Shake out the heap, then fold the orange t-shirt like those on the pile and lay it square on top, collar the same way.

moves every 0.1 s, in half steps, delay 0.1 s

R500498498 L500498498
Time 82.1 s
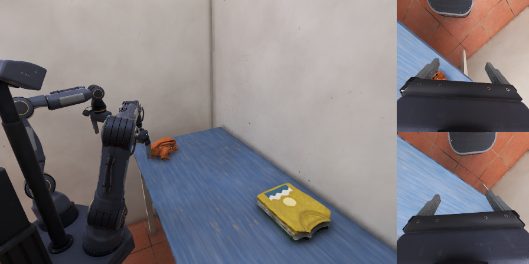C525 R424639487500600500411500545110e436574409 L370631531500600500411500545110e308575482

R500496498 L500496498
R500488498e500488500 L500488498e500488500
R498476498e500476500 L500476498e500476500
R498466498e500466502 L500466498e500466500
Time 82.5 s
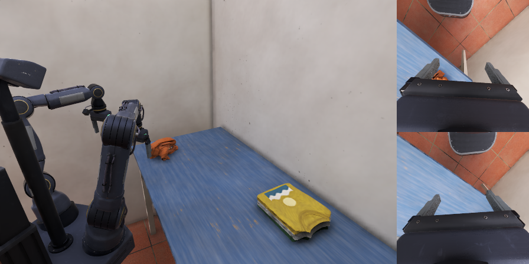C525 R424637487500600500411500545110e436572409 L370628530500600500411500545110e308572483

R498458498e500460502 L498458498e500460500
R500450498e500458500 L498448498e500458500
R500446498e500458500 L500446498e502458500
R500452498e500458500 L500454498e502460502
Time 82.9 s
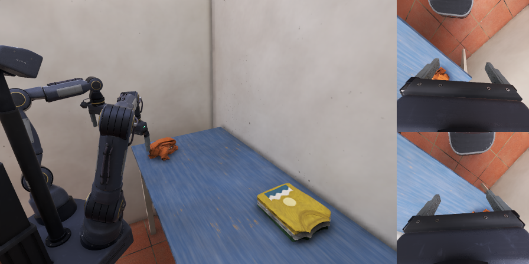C525 R424626487500600500411500545110e436563409 L370618531500600500411500545110e309564482

R500458498e500458500 L500458498e500458502
R498460498e500458500 L498458498e500458500
R500458498e500458500 L500458498e500458500
R500458498e500458502 L500460498e500458500
